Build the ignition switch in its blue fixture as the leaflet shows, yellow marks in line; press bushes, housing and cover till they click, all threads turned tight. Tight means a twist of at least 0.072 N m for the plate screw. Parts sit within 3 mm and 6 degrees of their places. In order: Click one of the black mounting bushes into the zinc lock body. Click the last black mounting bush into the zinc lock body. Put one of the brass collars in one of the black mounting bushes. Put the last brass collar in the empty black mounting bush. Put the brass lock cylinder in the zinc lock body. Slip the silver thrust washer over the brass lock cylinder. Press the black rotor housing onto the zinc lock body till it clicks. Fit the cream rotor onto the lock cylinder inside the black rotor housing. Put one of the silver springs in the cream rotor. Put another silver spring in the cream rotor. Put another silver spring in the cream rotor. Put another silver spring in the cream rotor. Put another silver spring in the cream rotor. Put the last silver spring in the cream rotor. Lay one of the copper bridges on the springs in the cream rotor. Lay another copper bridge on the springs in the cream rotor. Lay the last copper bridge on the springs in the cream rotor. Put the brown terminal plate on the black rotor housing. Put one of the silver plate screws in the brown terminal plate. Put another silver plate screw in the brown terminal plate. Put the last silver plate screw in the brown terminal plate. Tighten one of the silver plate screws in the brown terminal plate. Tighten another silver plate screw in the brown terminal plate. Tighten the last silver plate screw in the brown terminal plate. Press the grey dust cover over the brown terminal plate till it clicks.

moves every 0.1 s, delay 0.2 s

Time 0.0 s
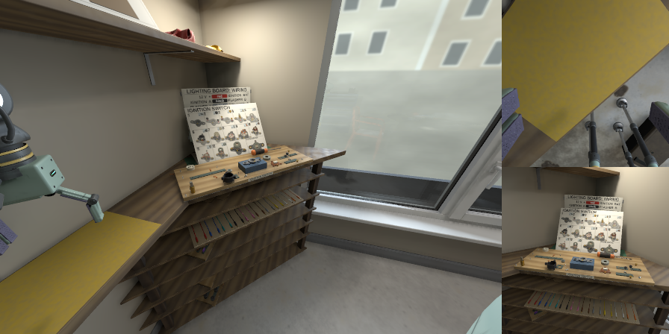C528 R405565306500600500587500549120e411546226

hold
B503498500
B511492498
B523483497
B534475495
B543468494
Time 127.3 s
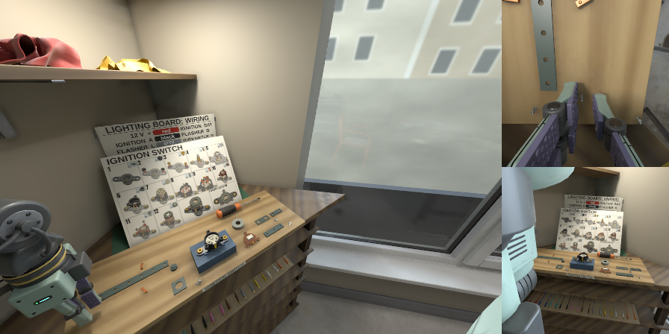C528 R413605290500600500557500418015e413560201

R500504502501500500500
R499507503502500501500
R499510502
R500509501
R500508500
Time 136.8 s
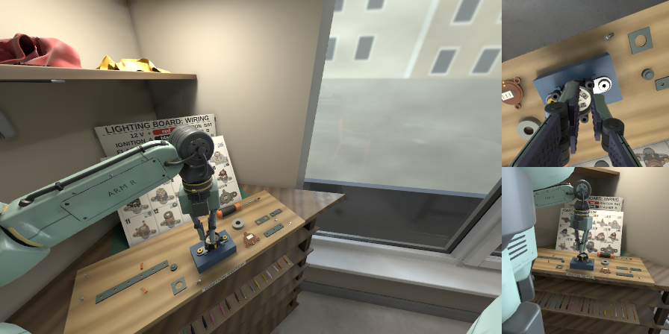C528 R469589326500600500404500473012e409554264

R443500477500488500500e493504444
R442501477500488500500e499499444
R441502476500487500500e503497445
R442504475500487501500e503504453
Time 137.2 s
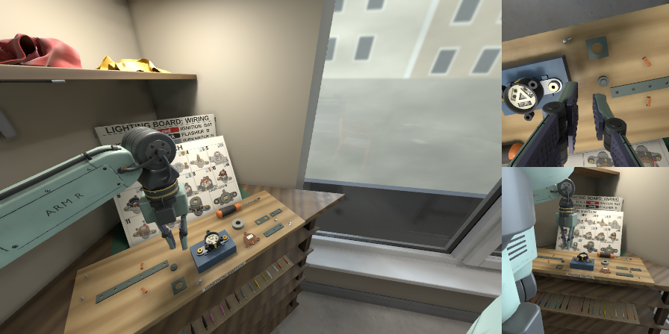C528 R451588319500600500408500460015e406554245

R442513476500487501500e506504455
R442522477500488501500e508503458
R442529476500488500500e506511463
R446530478500488500500e503517471
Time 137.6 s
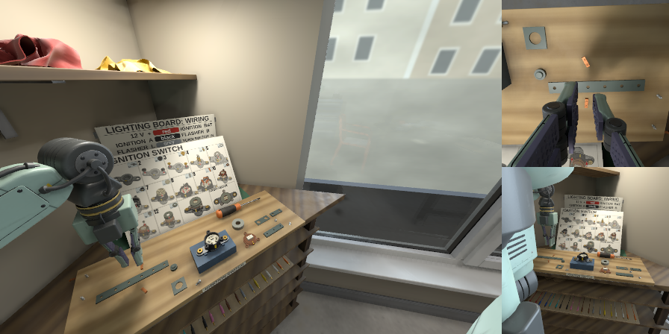C528 R427591309500600500417501444015e407555224

R455527482500490501500
R469519487500493501500
R484509493
hold
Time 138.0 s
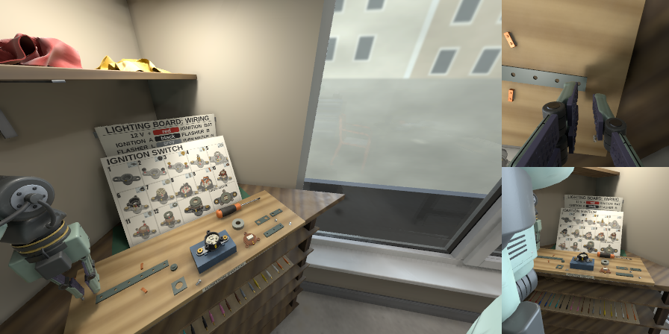C528 R405603300501600500427501431015e409561211

hold
R501500501
hold
hold
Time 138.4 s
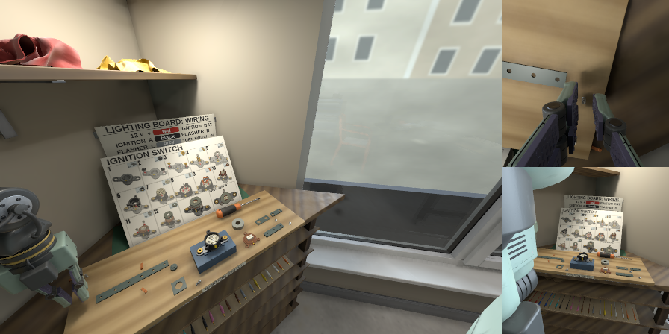C528 R401605298501600500429501429015e409563209

R500501501
R500502502
R499505502501500500500
R499508502
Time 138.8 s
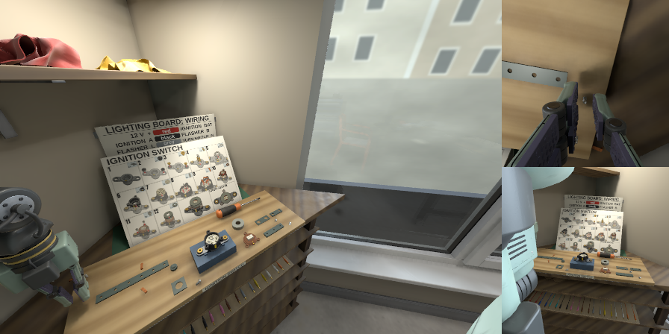C528 R401605298500600500429500429015e409563210

R500510501
R500509501e500502499
R500507500
R500504499
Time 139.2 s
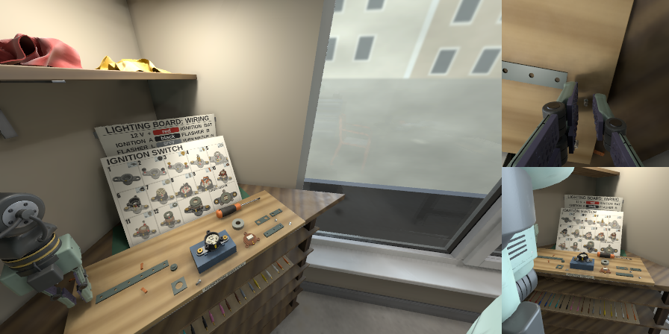C528 R401608299500600501429501429015e408565210

hold
hold
R500500500500500500485
hold
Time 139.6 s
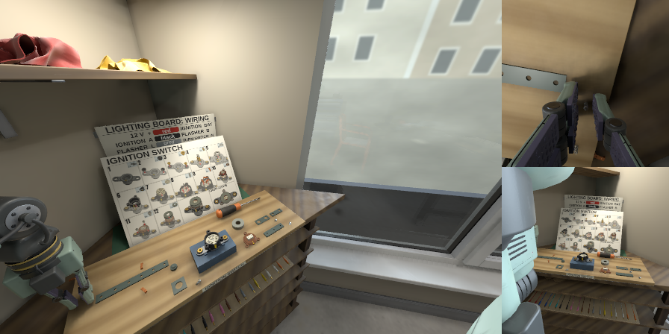C528 R401610299500600501429501429015e409565209

hold
hold
hold
hold
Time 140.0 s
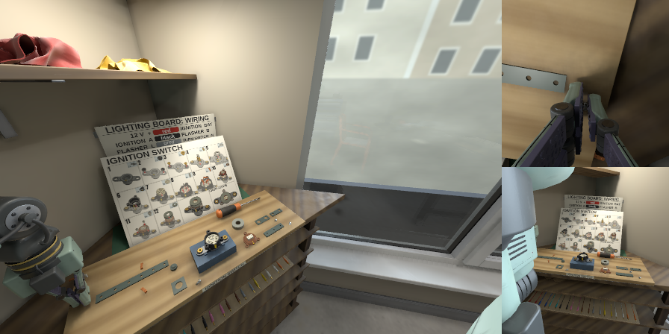C528 R401610299500600501429501429004e409565209

R500500500500500500497
hold
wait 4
R500491500
R502480501
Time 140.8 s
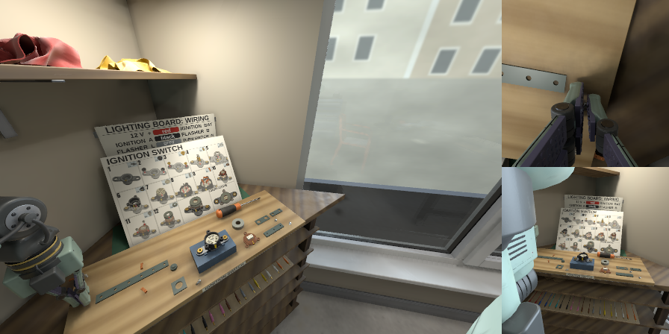C528 R401610299500600501429501429003e409565209

R513470505500503500500e502483507
R526465510500506500500e502478513
R541465516500509500500e501476519
R551470520500510500500e500477525
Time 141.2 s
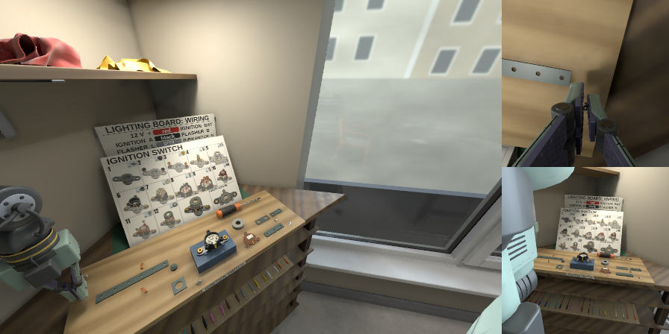C528 R403603299500600501428501430003e409562211

R557481522499512500500e498482529
R559492522499512500500e497487532
R560499522499513499500e497489535
R559500522500512499500e499488538
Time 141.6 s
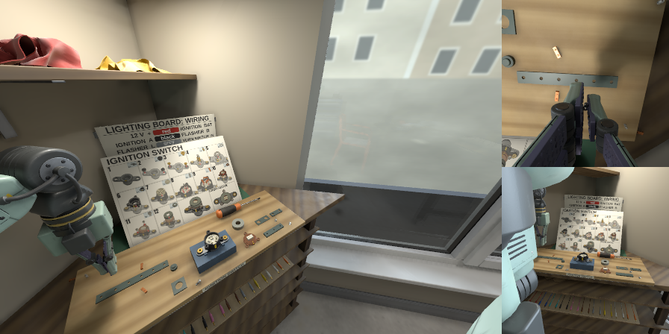C528 R422591307500600501419500441003e409552220

R558500522500512499500e501488541
R559501523500512499500e504487546
R557501522500512499500e503496552
R556501521500512499500e502504557
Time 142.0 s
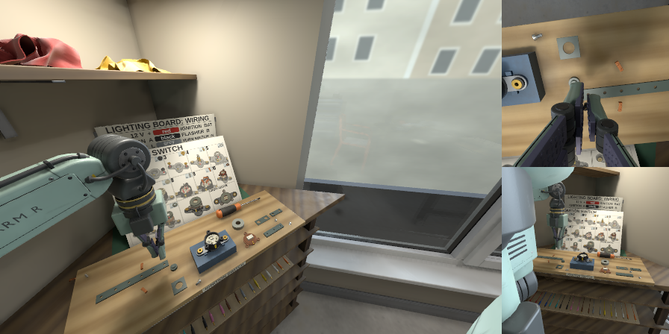C528 R446590316500600500410500456003e409547236

R545501517501510500500
R531502512500506500500
R517501506500503499500
hold
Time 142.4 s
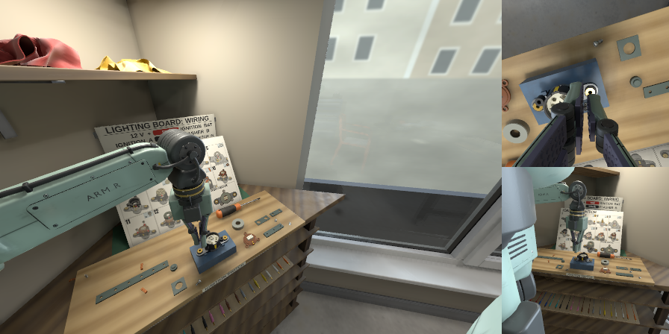C528 R468591324499600500404499471003e410546256

hold
hold
hold
hold
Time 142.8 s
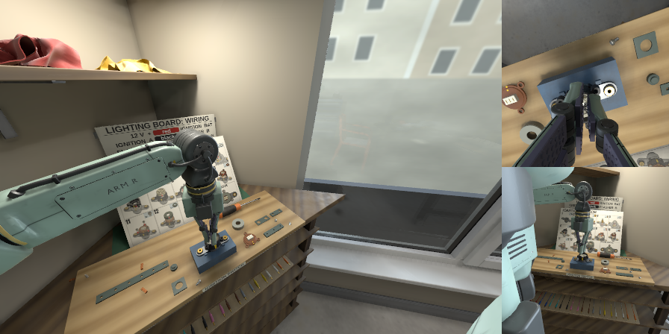C528 R472591326500600500404500473003e412546261

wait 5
R501504501
R501507501499500501500
R501509501
R500509500e500500500
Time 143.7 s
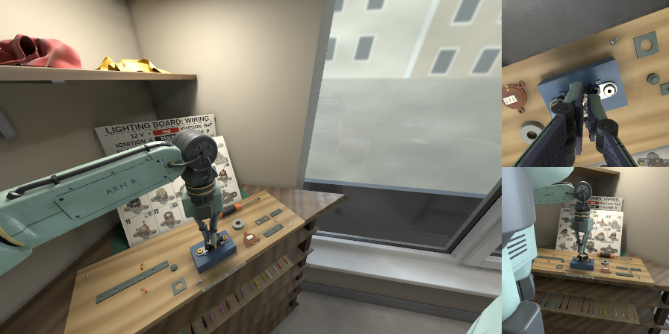C528 R472591326500600500404500473003e411546261

R500507500
hold
R500501500
hold
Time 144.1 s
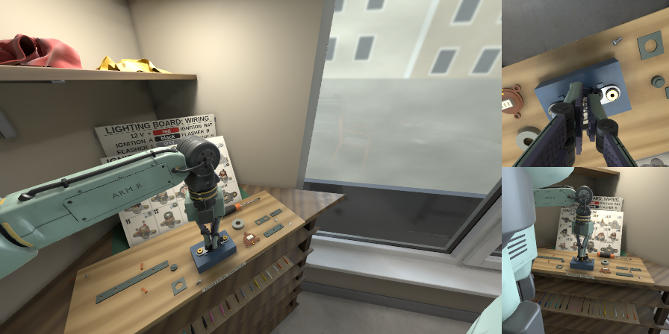C528 R472595326499600499404499473003e411546261

hold
hold
R499500499501500499500
R499500499503500498500
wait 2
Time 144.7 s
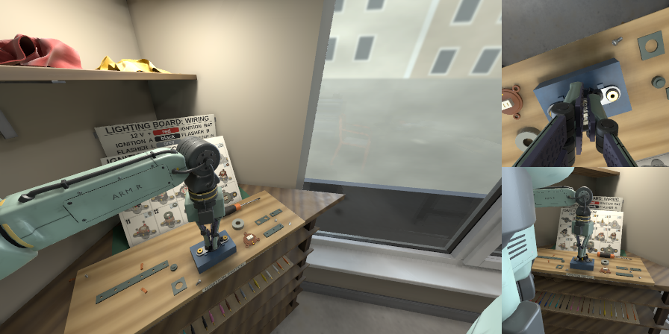C528 R472595326500600499404500473003e411547261

hold
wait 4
R500500500500500500506
hold
hold
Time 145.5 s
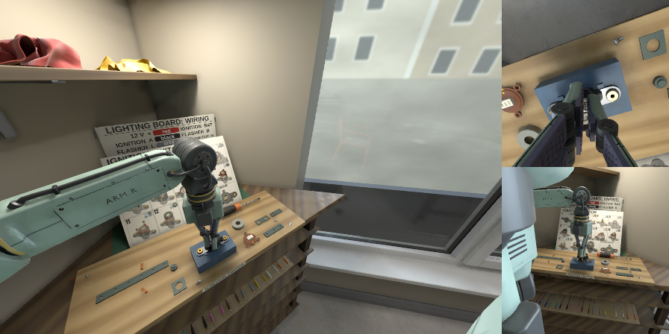C528 R472595326501600501404502473003e410548259

hold
R500498500
R500494500499500501500
R500491500
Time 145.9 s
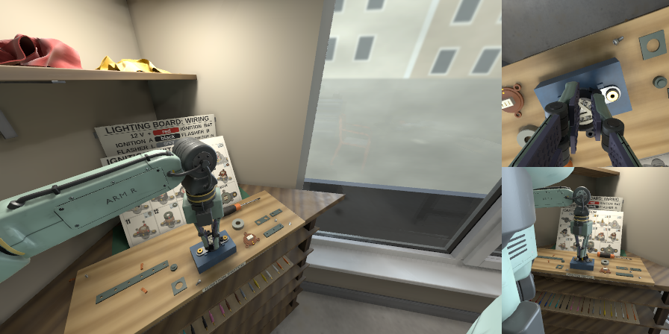C528 R472595326501600501404502473012e410548260

R500490500499500501500
R500491500
R500493500
R500495500
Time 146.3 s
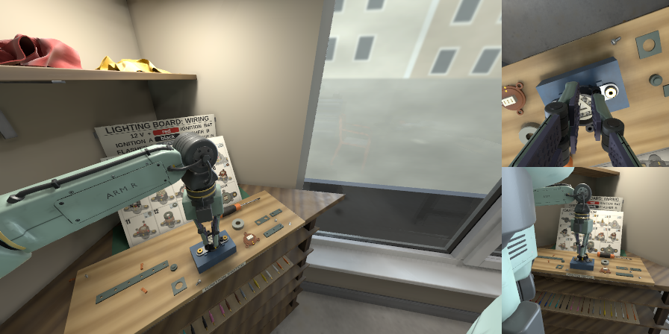C528 R472592326500600500404500473012e411547260

R500497500e502496498
hold
hold
hold
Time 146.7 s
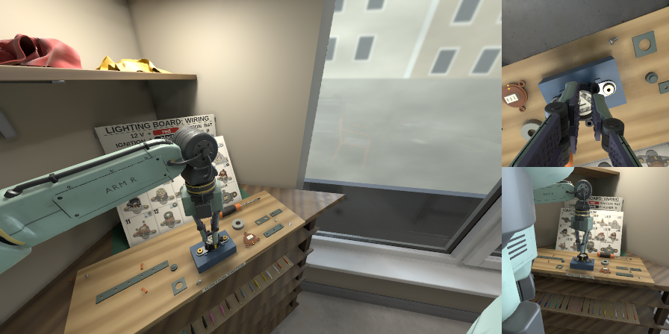C528 R472590326500600500404500473012e412545260

R491498491500497500503
R482496481500493500503
R469496468500489500500e490506453
R461498460500486500500e491510441
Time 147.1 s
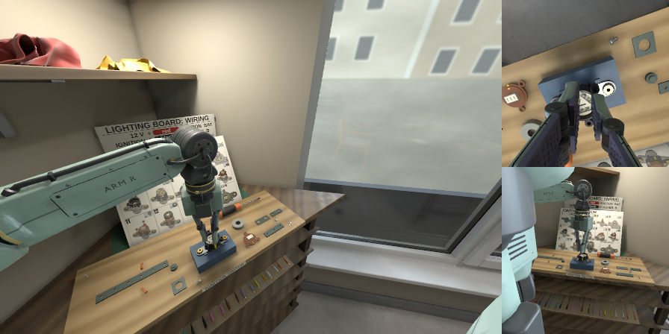C528 R471589324500600500404500472013e411545259

R456499454500484500500e493515432
R454500452499483500500e497518432
R455501453499484500500e504517433
R454504452499484500500e516508427
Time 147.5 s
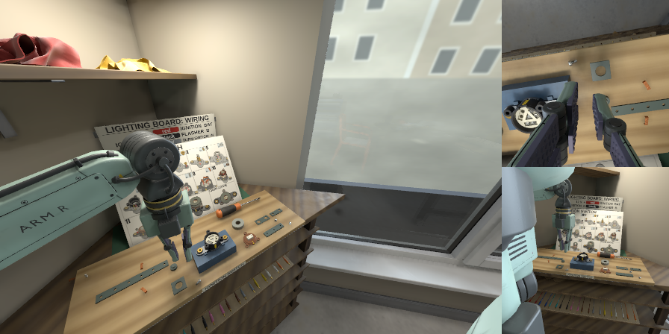C528 R456588309500600501411500455015e408549236

R454512452499483500500e526503425
R453521451499483500500e533503427
R455529453499484500500e531513438
R458532456499485501500e533510447
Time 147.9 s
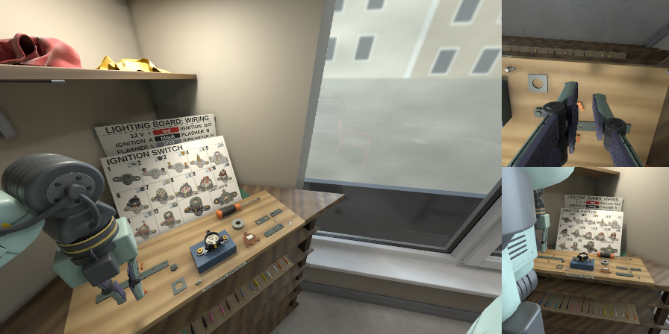C528 R438590290500600501424501435015e413554206

R465529463499487501500e529508459
R476519474500491501500e520506475
R487510487500495501500
R495504496
